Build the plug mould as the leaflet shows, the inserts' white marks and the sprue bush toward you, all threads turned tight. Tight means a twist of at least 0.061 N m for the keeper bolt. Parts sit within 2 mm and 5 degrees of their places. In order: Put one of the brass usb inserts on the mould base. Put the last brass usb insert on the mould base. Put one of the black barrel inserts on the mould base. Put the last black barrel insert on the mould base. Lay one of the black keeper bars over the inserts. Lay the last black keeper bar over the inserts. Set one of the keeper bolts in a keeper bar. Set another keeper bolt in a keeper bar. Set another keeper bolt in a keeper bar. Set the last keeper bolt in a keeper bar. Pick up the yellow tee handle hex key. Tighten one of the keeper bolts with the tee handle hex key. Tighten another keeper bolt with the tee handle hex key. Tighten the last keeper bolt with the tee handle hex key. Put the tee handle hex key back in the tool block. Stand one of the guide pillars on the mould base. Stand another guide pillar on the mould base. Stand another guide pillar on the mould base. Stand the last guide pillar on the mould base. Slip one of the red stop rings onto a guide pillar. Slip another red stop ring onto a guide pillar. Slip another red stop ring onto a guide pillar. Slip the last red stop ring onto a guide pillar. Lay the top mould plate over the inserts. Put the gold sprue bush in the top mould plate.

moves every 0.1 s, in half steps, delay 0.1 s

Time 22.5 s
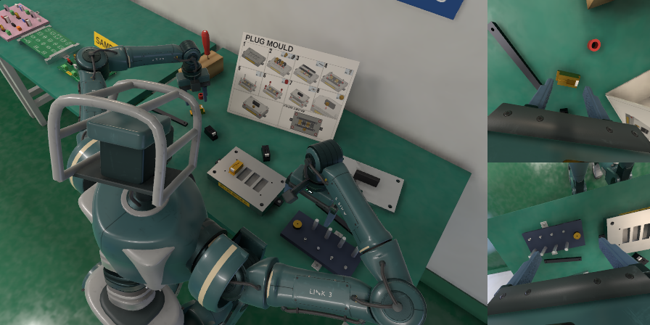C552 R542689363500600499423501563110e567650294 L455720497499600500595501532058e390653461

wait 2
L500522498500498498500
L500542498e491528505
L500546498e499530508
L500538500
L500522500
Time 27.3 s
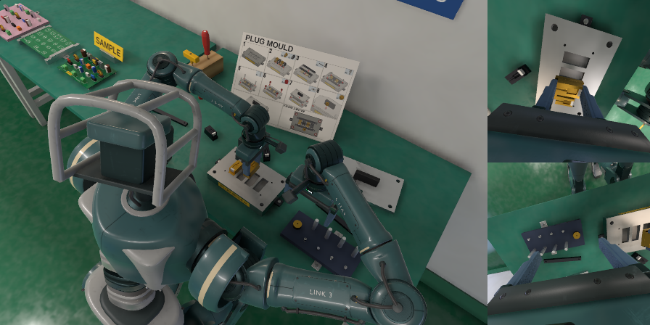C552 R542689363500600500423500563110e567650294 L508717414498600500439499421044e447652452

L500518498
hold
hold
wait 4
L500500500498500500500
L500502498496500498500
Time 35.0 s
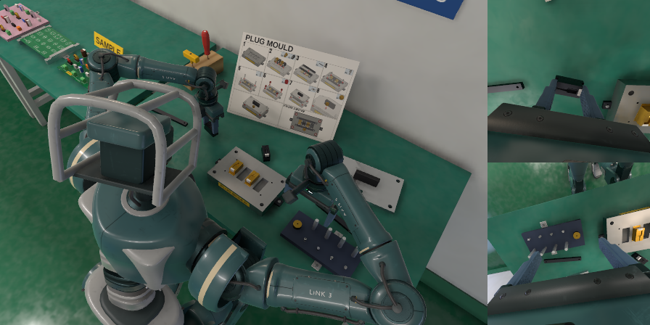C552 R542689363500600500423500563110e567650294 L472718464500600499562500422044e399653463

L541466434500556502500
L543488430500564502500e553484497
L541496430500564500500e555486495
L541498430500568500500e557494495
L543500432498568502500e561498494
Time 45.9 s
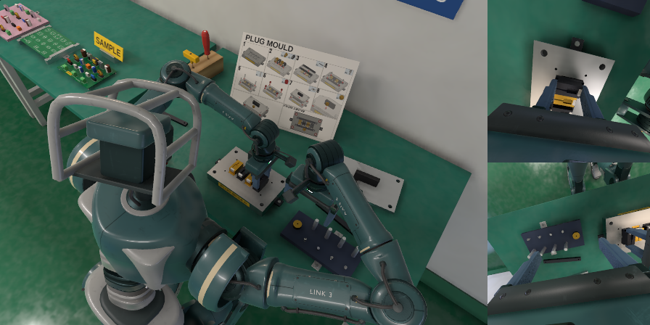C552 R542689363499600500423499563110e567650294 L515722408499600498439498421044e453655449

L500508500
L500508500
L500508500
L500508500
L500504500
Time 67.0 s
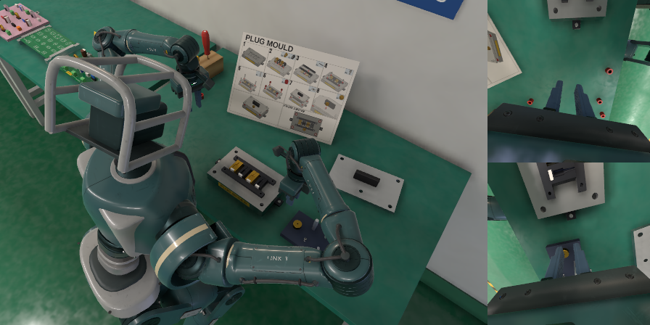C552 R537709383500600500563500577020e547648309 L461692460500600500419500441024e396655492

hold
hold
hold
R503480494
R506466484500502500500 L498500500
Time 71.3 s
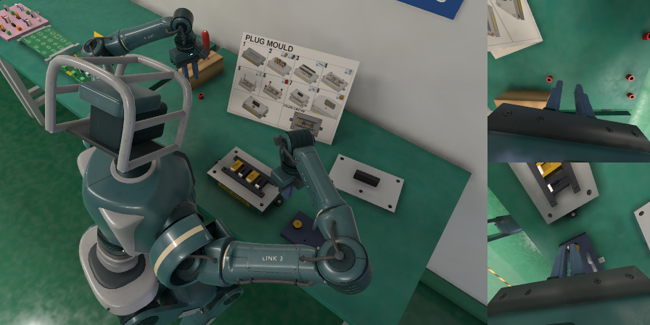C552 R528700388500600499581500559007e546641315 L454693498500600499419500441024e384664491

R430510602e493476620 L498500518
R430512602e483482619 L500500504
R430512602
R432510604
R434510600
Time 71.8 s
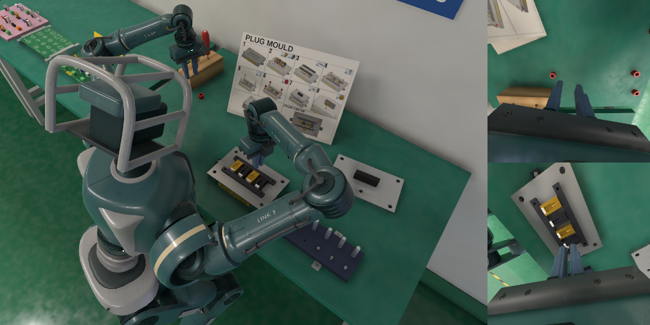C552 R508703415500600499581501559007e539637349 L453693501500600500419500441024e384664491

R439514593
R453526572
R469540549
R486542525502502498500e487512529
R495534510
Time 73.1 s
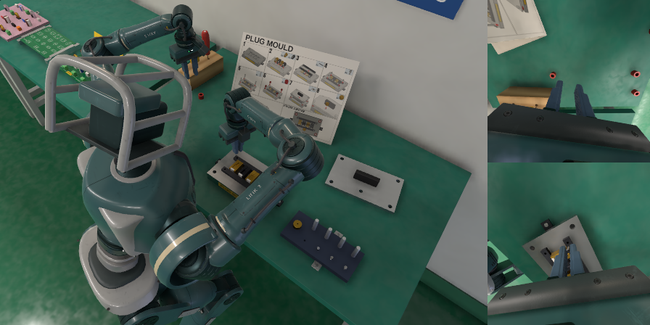C552 R497713432500600500581500558007e531641368 L453693501500600500419500441024e384664491

R498522498502500496500
R498522498
R498518500
hold
hold
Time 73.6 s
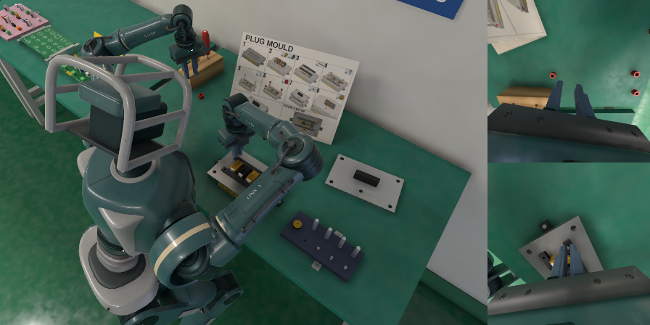C552 R496718432502600501581498558007e531643369 L453693501500600500419500441024e384664491

R500500500
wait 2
R500504500
R500508500
R500510500
R500510500
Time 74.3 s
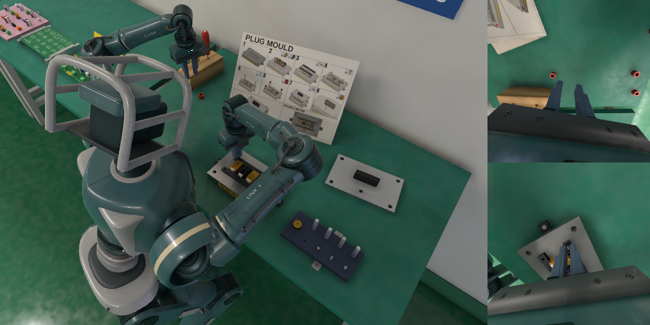C552 R496719432502600501581498558007e532644369 L453693501500600500419500441024e384664491

R500510500
R500508500
R500508498
R500508500
R500508500500500498500
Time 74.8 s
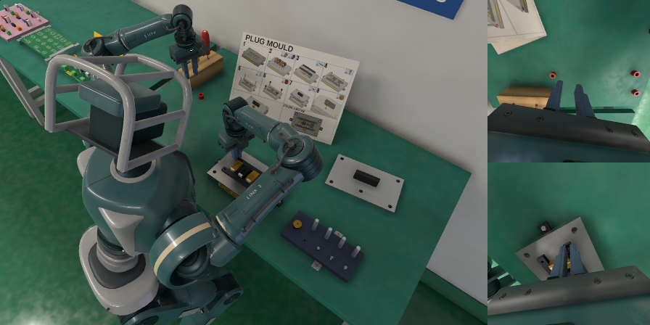C552 R496721432502600501581498558007e532644370 L453692501500600500419500441024e384664491

R500500500500500500500
hold
hold
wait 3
R502500500500500500510
R502500500500500500509
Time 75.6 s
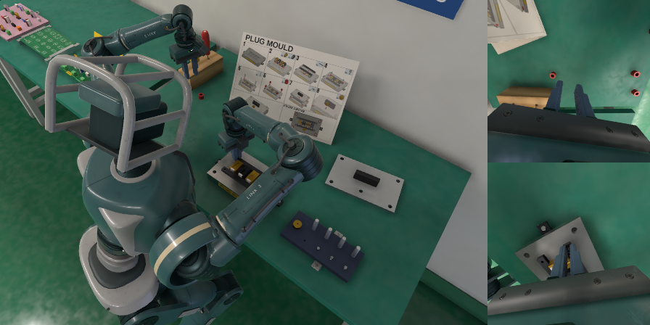C552 R496721432502600501581498558007e532644370 L453693501500600500419500441024e384664491

hold
hold
hold
hold
R500480498
R502456496500500500504
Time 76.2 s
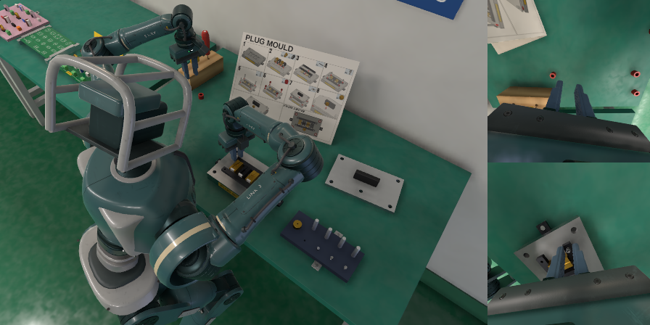C552 R496719432502600501581498558016e532644369 L453693501500600500419500441024e384664491

R514434481
R528424462500496500500
R546444438500490500500
R562474420498486500500
R567496410498484500500
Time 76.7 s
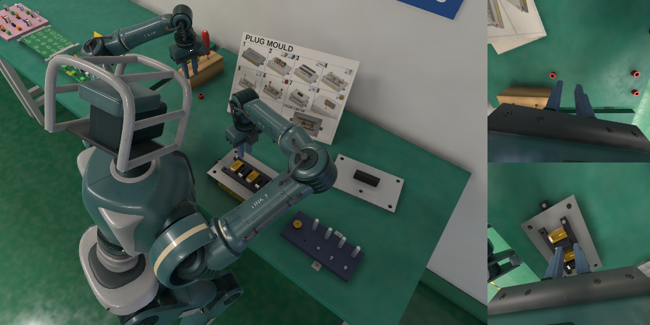C552 R506704419502600502577498563020e539638352 L453693501500600500419500441024e384664491

R569506406498482502500e540510393
R569510406498480502500e533516391
R567508410498478500500e524524392
R567510410498478500500e516528393
R569508408498478500500e508534392
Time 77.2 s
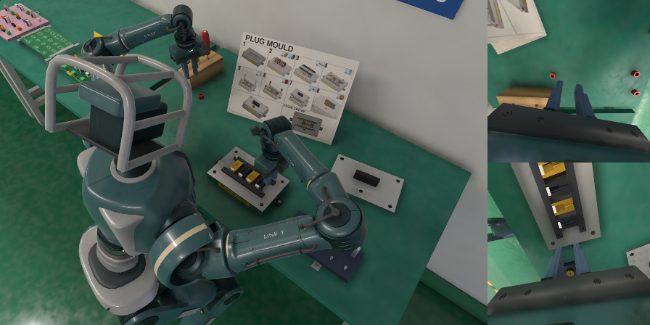C552 R525706394501600501563498577020e547643322 L453693501500600500419500441024e384664491

R567508408498478500500e498534393
R567510408498480502500e490536397
R569508408498480502500e481536402
R569510408498482500500
R565510414498484500500
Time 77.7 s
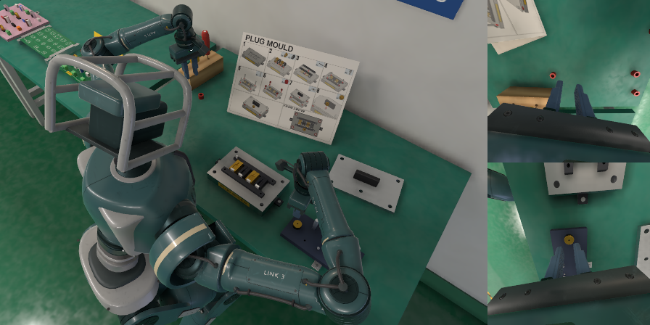C552 R544709368500600501547499588020e544654293 L453693501500600500419500441024e384664491

R562512420498488500500
R548526438498492498500
R532540459498494498500
R516538479498498500500
R505530494
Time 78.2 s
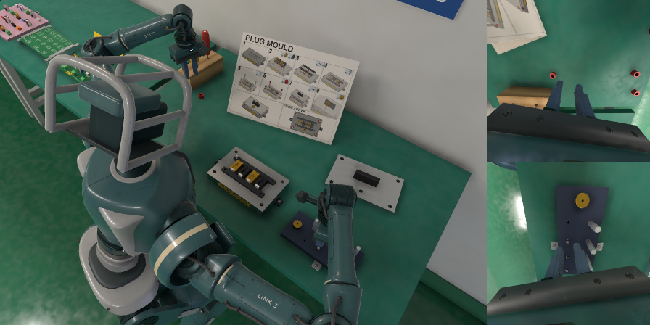C552 R555716354500600500541500591020e539663280 L453693501500600500419500441024e384664491

R500518500
R500506500
hold
hold
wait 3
R500518500
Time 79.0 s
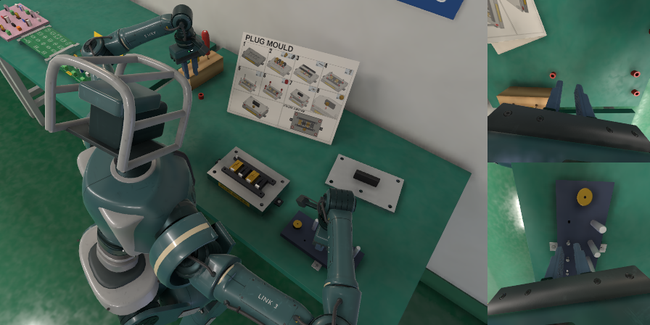C552 R556719354500600500541500591020e539663280 L453693501500600500419500441024e384664491

R500534500
R498536498
R498528498
R498516500
R500506500
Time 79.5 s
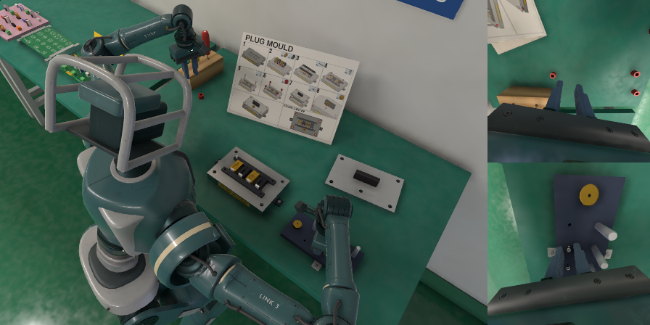C552 R555726353500600500541500591020e539665280 L453693501500600500419500441024e384664491

hold
R500500500500500500480
hold
hold
hold
hold
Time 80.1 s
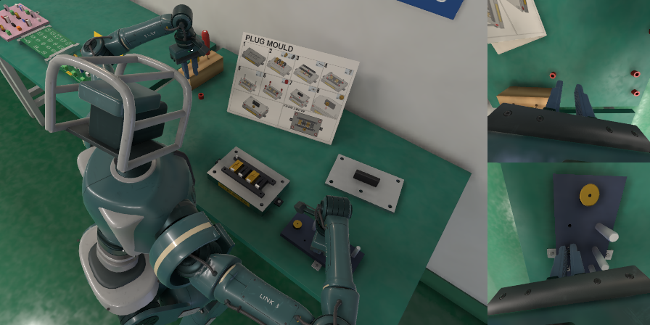C552 R555726354500600500541500591007e539665280 L453693501500600500419500441024e384664491

hold
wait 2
R500480500
R500454502e498482502
R491426509e499472506
R480410520e504466516
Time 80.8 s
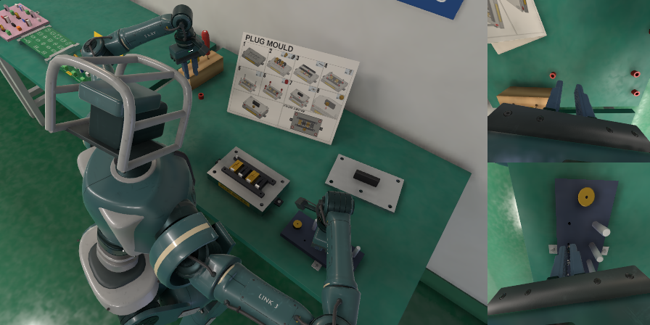C552 R555717354501600500541500591007e539662281 L453693501500600500419500441024e384664491

R460418542
R440436561
R425466573
R418490581e525456579
R416504582e522458588
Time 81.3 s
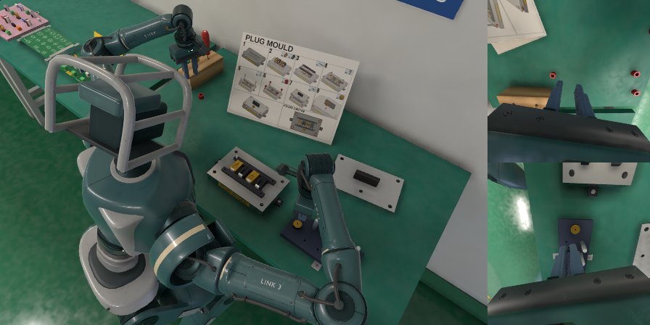C552 R537702371501600499541500591007e544650297 L453693501500600500419500441024e384664491

R416508582e517462596
R414510584502500500500e510462605
R414510584e501466613
R416510584e493472616
R416510584e485476619
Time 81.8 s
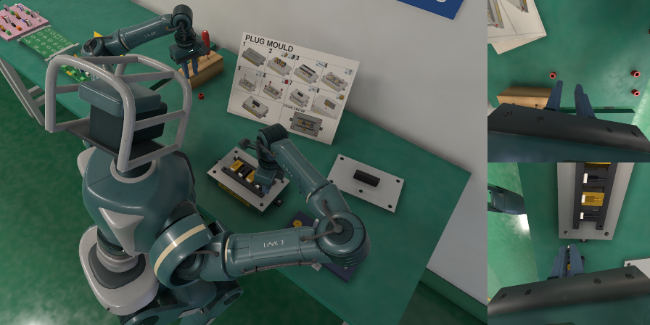C552 R514705393501600499541500591007e546640327 L453693501500600500419500441024e384664491

R416510584e475482616
R416512584e467488613
R420512581e460494607
R429512574
R444526557
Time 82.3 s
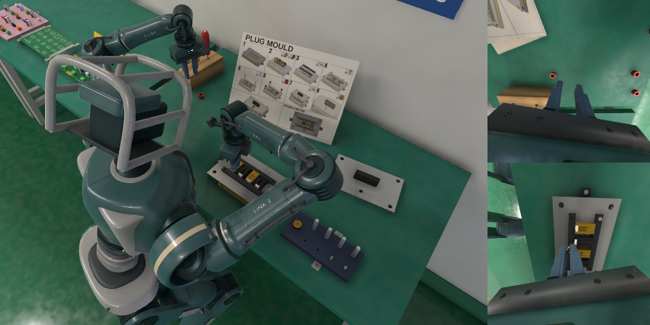C552 R491708415501600499541501591007e536637357 L453693501500600500419500441024e384664491

R464540537
R482540518
R495532508
R500518502
hold
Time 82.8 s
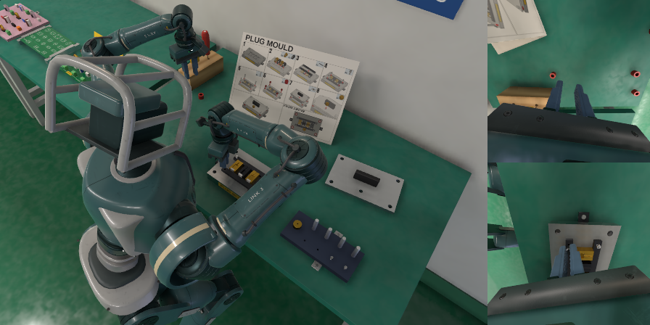C552 R486716420500600500541500591007e533641366 L453693501500600500419500441024e384664491

hold
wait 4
R502504500
R502508500
R502510500
R500510500
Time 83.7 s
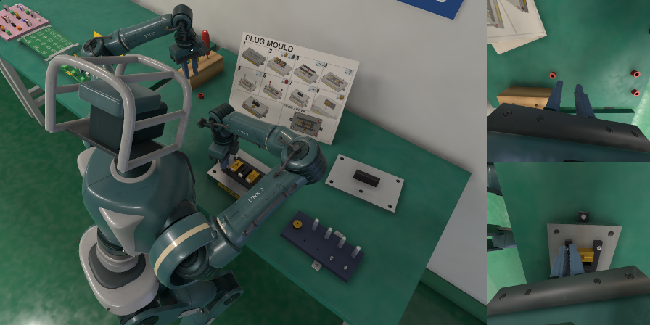C552 R487718420501600500541500591007e533641366 L453693501500600500419500441024e384664491

R500510500
R500510500
R500510500
R500510500
R500508500
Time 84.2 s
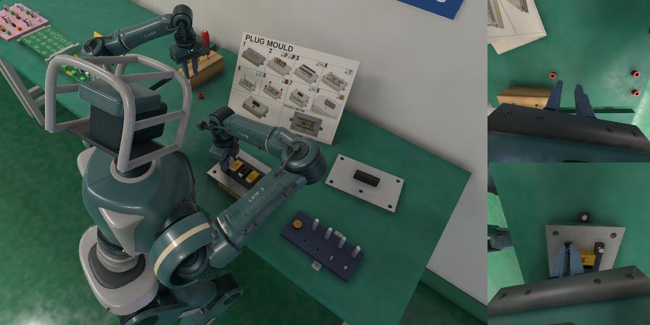C552 R486720420500600500541500591007e533643367 L453693501500600500419500441024e384664491

R500508500
R500508500
R500500500
hold
hold
hold
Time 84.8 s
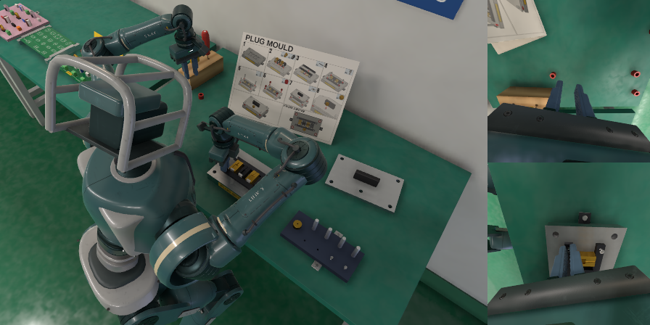C552 R486721420501600500541500591007e533643367 L453693501500600500419500441024e384664491

hold
hold
R500500500500500500510
R500500500500500500509
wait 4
R500478500
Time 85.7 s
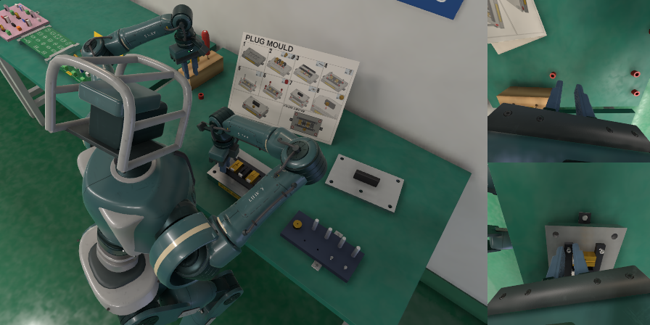C552 R486721420501600500541500591016e533643367 L453693501500600500419500441024e384664491

R504452496500500500504
R520430482
R540424464
R562448442
R580480423
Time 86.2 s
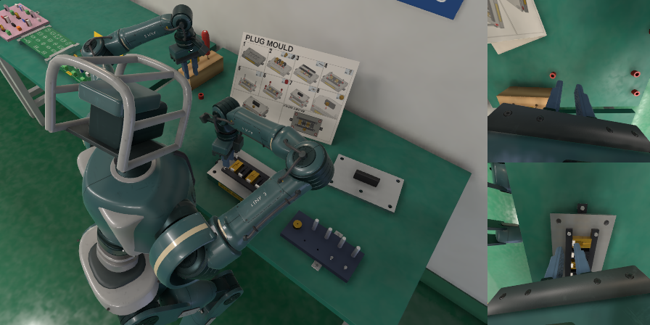C552 R493705414501600500541499591020e538637352 L453693501500600500419500441024e384664491

R588500416e543512386
R589508414e534516381
R587510414
R589510414
R589510414
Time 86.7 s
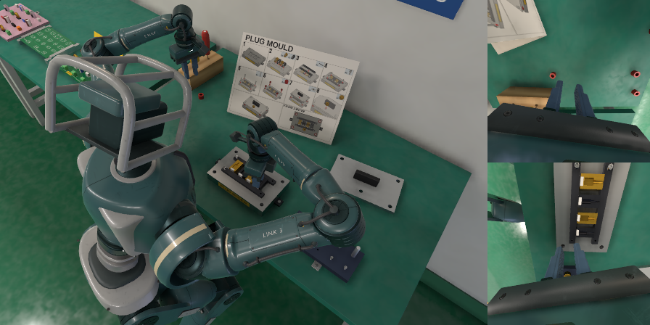C552 R517706391500600501541499591020e547644320 L453693501500600500419500441024e384664491

R591510414e495538385
R589510414e484536392
R588510416
R588510416498500500500
R589512414
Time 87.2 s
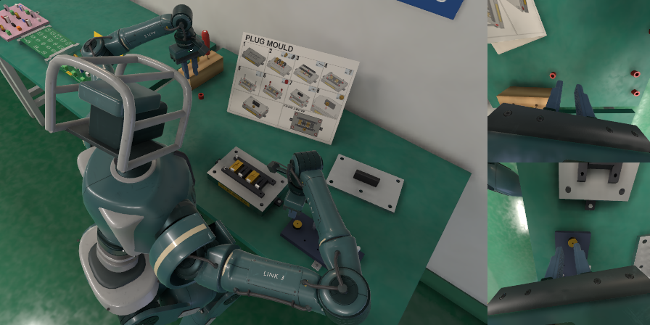C552 R542708368500600501541499591020e543656290 L453693501501600500419500441024e384664491

R586512418
R580512423
R564526440
R544540460
R522540480
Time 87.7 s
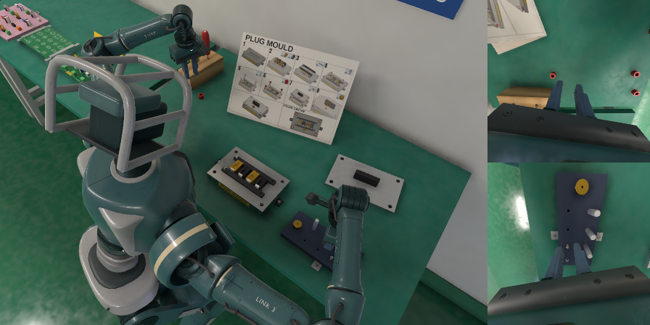C552 R562713349500600501541499591020e537665277 L453693501500600500419500441024e384664491

R509534493500500500500
R502520498e500496502
R500506500
hold
hold
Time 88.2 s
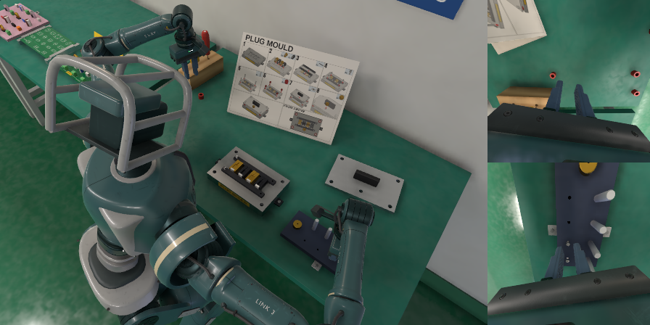C552 R564719347500600501541499591020e537665277 L453693501500600500419500441024e384664491

hold
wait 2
R500516498
R500532498498500500500
R500536498
R500528500
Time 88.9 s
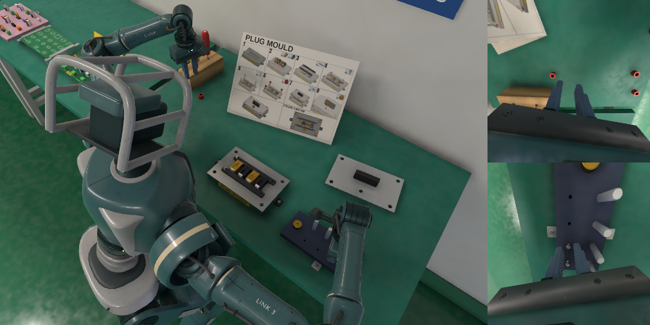C552 R564724347500600500541500591020e537666277 L453693501500600500419500441024e384664491

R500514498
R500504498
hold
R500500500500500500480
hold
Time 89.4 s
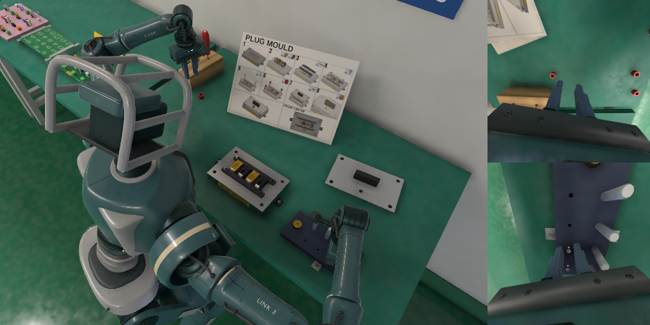C552 R564726347500600500541500591017e537667277 L453693501500600500419500441024e384664491

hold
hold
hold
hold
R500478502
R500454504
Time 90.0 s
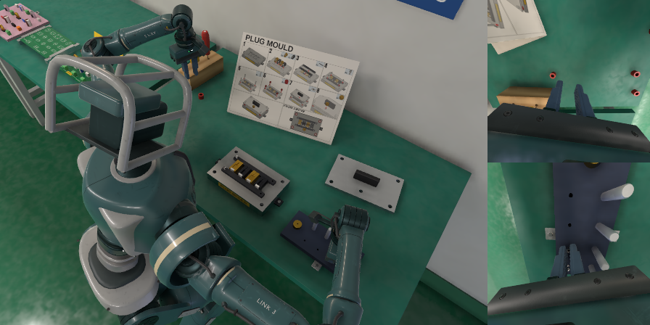C552 R564726346500600500541500591007e537666277 L453693501500600500419500441024e384664491

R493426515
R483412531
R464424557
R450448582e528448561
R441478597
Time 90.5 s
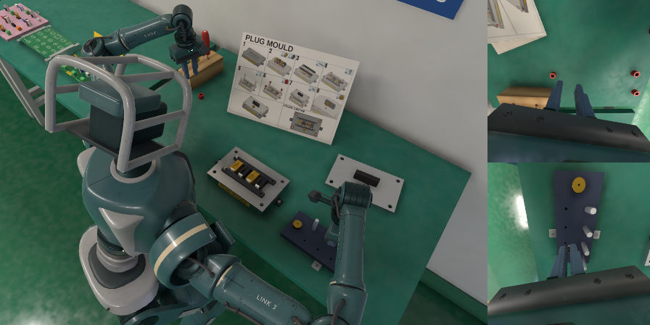C552 R558706356500600500541500591007e541657286 L453693501500600500419500441024e384664491

R438498601
R436508602
R436510600
R436510602e516470606
R438508603e507472611
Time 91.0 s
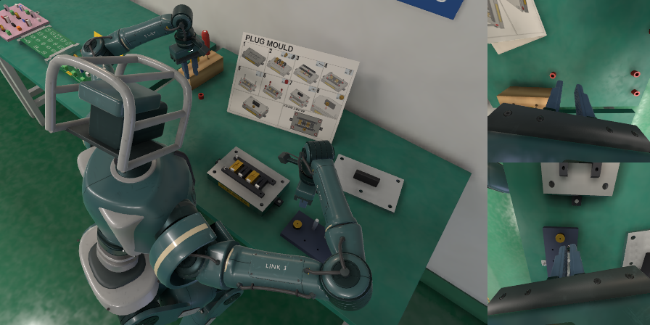C552 R540706384500600499540501591007e548648313 L453693501500600500419500441024e384664491

R440508599e500482608
R445514591e494490600
R457526568
R472538545
R488540523
